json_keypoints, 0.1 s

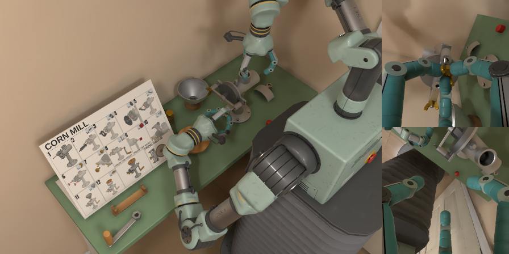R 370 -58 339, 0 0 -100, 13 -99 0, 68, tips 0 -42 146, 37 21 146, -36 21 147. L 392 14 160, 0 -100 0, -71 0 -70, 10, tips 0 16 133, 9 -5 133, -11 -6 132. Base. Camera -194 713 1227, 46 -41 -79, -66 -75 0
{"right": {"points": [369.7, -58.4, 458.7, 364.2, -14.6, 338.7, 375.7, -102.3, 338.8], "thumb": [0.0, -41.9, 146.5], "index": [36.9, 21.3, 146.4], "middle": [-36.4, 21.1, 146.8]}, "left": {"points": [392.3, 133.7, 159.5, 381.1, 13.7, 149.4, 402.3, 13.7, 170.5], "thumb": [0.0, 15.7, 132.6], "index": [9.5, -5.2, 132.7], "middle": [-10.8, -5.9, 131.6]}, "base": [0.0, 0.0, 0.000]}

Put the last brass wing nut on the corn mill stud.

{"right": {"points": [369.6, -58.2, 458.8, 364.2, -14.7, 338.7, 375.7, -102.1, 338.8], "thumb": [0.0, -42.2, 146.3], "index": [36.5, 21.2, 146.3], "middle": [-36.2, 20.9, 146.1]}, "left": {"points": [391.6, 130.2, 160.1, 385.0, 10.2, 153.7, 399.3, 10.3, 167.7], "thumb": [0.0, 12.0, 130.7], "index": [8.3, -2.2, 131.4], "middle": [-8.0, -3.1, 128.9]}, "base": [0.0, 0.0, 0.001]}
